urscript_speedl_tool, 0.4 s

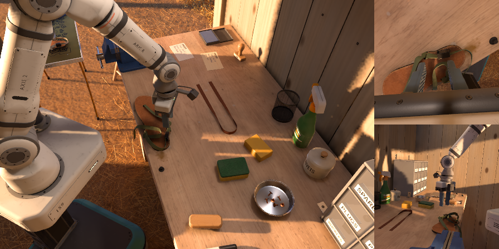R -61 771 683, -1 100 0, -23 0 -97, 36. Camera 1748, 0 76 65, 100 0 0

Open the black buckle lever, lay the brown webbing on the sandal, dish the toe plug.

speedl(in_tool([0.017, 0.035, 0.047, 0.01, -0.01, -0.06]), a=5)
rq_move(171)
